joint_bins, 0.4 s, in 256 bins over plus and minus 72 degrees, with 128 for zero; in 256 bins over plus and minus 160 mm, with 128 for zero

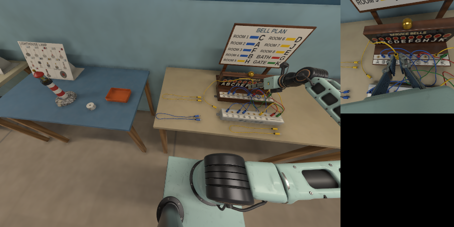R joints 89 80 88 93 108 -49 -14, 594 -316 172, 61 16 -78, 26 -97 0, 13. Torso joints 404. Base. Camera -11 143 687, 54 7 -84, 13 -99 0

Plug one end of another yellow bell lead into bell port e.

130 127 109 141 90 161 178 0 129 128 128 128
